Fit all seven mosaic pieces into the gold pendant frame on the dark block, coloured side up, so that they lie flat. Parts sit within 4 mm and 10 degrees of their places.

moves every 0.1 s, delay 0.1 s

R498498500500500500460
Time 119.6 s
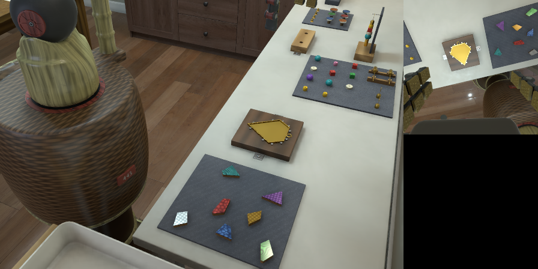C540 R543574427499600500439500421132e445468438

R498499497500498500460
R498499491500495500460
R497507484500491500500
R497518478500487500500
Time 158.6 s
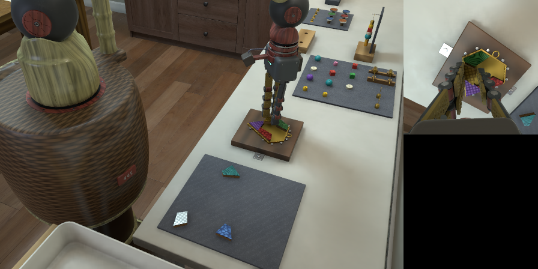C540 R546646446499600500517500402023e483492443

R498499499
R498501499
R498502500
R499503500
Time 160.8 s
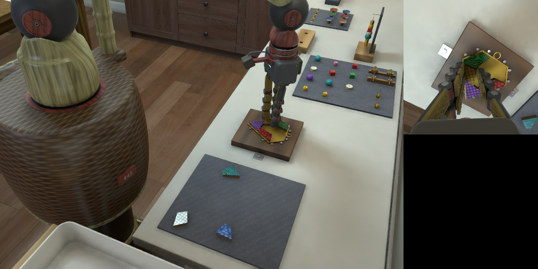C540 R546648446499600500517500401023e485494443

hold
hold
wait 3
R499492499
R498487498
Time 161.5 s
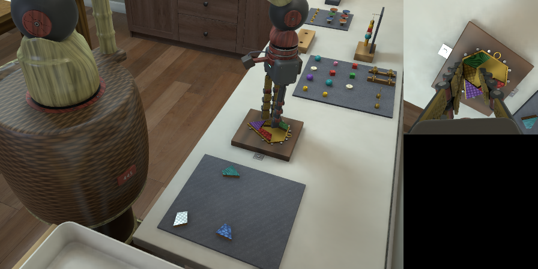C540 R546648446499600500517500401029e485494443

R493485492500498499500
R487488485500495500517
R481491474500491500500
R476494466500489500500
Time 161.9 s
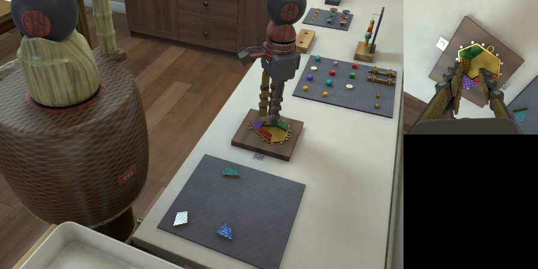C540 R543643442500600500522500402029e481490442

R470497459500487500500
R468499455500486500500
R467501454499485500500
R467503454499485500500
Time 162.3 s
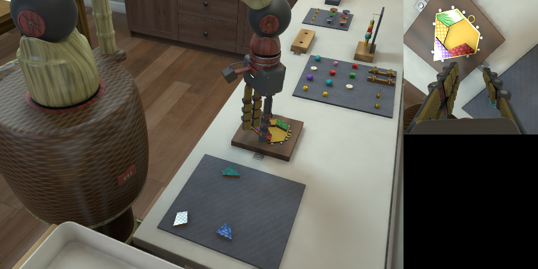C540 R533643427500600501537501407044e474487434

R470505458499487500500
R474506463499489501500
R480507472499491501500
R486507481499493500500
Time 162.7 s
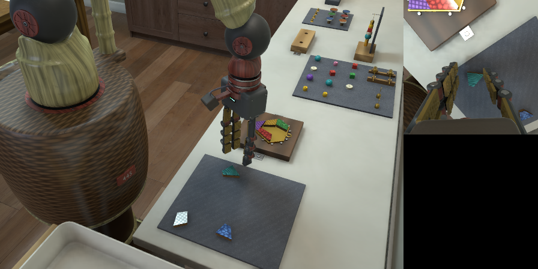C540 R520645409500600501556501417046e469486425

R491506489499496500500
R494504494
hold
hold
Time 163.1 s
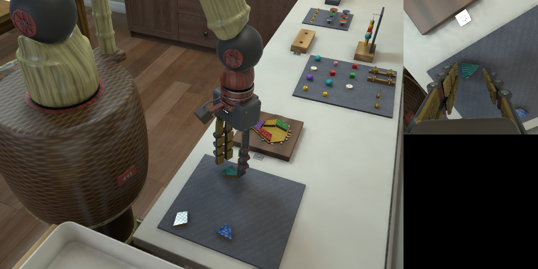C540 R517648405500600501560501420046e469487422

hold
R499505500
R499511499
R498511500
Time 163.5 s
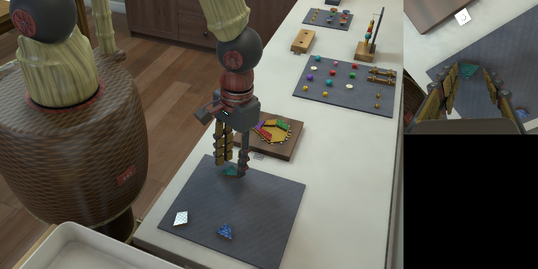C540 R517649405500600501560501420046e470488422

R499506500
R499502500
hold
hold
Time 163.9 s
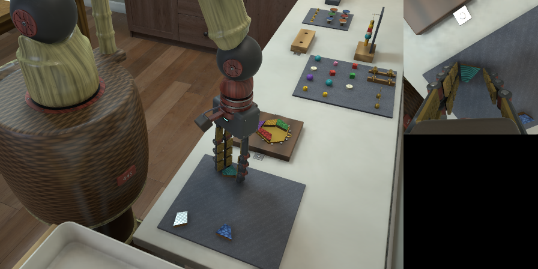C540 R517653405500600501560501420046e472490421

R499499500500500500486
hold
hold
hold
hold
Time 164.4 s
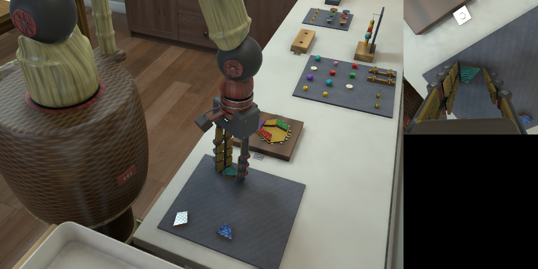C540 R517653405499600501560501420046e473490421

hold
hold
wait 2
R498498499500500500494
hold
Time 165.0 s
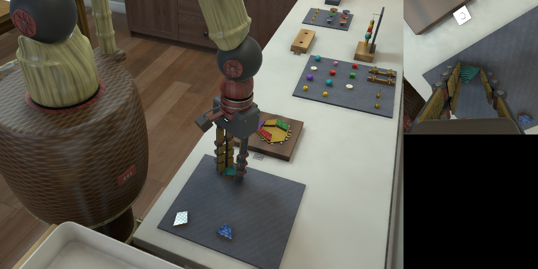C540 R517653405499600501560501420036e473490421

hold
hold
hold
hold
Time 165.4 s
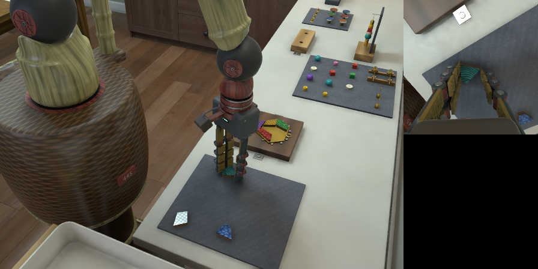C540 R517653404499600501560501420036e472490421

hold
R499492500
R500486502
R505483508500504500500
R511484517500510500500
